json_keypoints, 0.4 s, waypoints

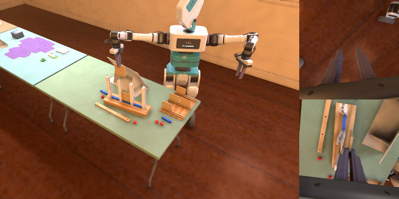R 410 -571 404, 0 2 -100, -92 38 1, 5. L 429 400 363, 0 0 -100, -92 -39 0, 32. Base. Camera 1855 -226 1334, -75 -5 -66, -7 100 1
{"right": {"points": [410.6, -573.8, 524.0, 421.8, -576.1, 403.9, 398.9, -566.6, 404.1]}, "left": {"points": [429.4, 400.1, 483.4, 405.6, 390.0, 363.4, 453.2, 410.2, 363.4]}, "base": [0.0, 0.0, 0.000]}

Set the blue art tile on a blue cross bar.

{"right": {"points": [418.4, -633.4, 513.0, 428.0, -637.0, 393.1, 409.4, -629.5, 393.0]}, "left": {"points": [429.6, 400.2, 483.3, 405.6, 390.1, 363.4, 453.2, 410.4, 363.3]}, "base": [-0.2, 0.0, 0.000]}
